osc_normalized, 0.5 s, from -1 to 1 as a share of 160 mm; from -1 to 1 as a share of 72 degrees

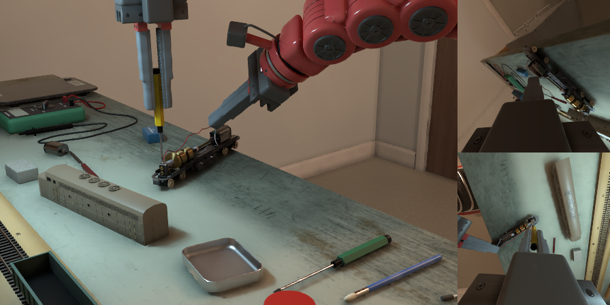R 655 -190 971, 0 0 -100, 97 -24 0, 10. L 528 -247 909, 23 -75 -62, 45 65 -61, 0. Camera 991 447 1140, -54 -78 -32, -82 58 -3

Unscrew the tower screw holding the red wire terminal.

[-0.004, 0.003, -0.005, 0.000, 0.000, 0.000, 0.99, 0.000, 0.000, 0.000, 0.000, 0.000, 0.000, 0.99]
